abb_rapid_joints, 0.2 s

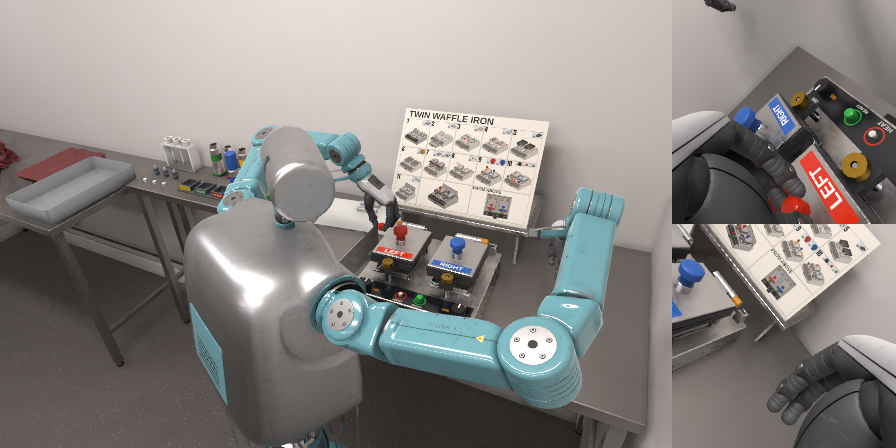R joints 138 71 -109 97 114 -71 -13, 494 -343 290, 0 0 -100, 77 64 0, 34, tips 15 22 125, 23 71 126, 6 71 125. L joints 111 51 -83 128 96 -63 18, 391 96 224, 0 1 -100, -45 89 1, 11, tips 15 -34 125, 24 -60 125, 6 -60 125. Torso joints 284. Base. Camera -252 -741 909, 43 72 -54, 82 -56 -9
T_ROB_R: MoveAbsJ [138.4,70.5,-109.5,97.3,113.6,-70.6,-13.5], vmax, fine, tool0;
T_ROB_R: g_MoveTo 34.3;
T_ROB_R: Set_thumb [15.4,21.8,124.5];
T_ROB_R: Set_index [23.5,71.0,126.0];
T_ROB_R: Set_middle [6.4,71.3,125.4];
T_ROB_L: MoveAbsJ [111.4,51.2,-83.5,128.4,96.3,-62.9,17.6], vmax, fine, tool0;
T_ROB_L: g_MoveTo 11.4;
T_ROB_L: Set_thumb [15.5,-33.7,124.8];
T_ROB_L: Set_index [23.6,-60.0,125.2];
T_ROB_L: Set_middle [6.3,-60.3,125.5];
Set_torso [284.4];
Set_base [0.0,0.0,0.0];

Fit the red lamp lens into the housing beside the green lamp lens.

T_ROB_R: MoveAbsJ [138.4,70.5,-109.5,97.4,113.6,-70.6,-13.5], vmax, fine, tool0;
T_ROB_R: g_MoveTo 34.4;
T_ROB_R: Set_thumb [15.5,21.7,124.5];
T_ROB_R: Set_middle [6.4,71.2,125.4];
T_ROB_L: MoveAbsJ [110.6,40.7,-85.1,127.8,92.8,-59.4,20.5], vmax, fine, tool0;
T_ROB_L: g_MoveTo 0.0;
T_ROB_L: Set_thumb [14.6,-43.0,121.7];
T_ROB_L: Set_index [23.2,-56.9,124.7];
T_ROB_L: Set_middle [5.6,-53.9,123.0];
Set_base [0.1,0.0,0.0];
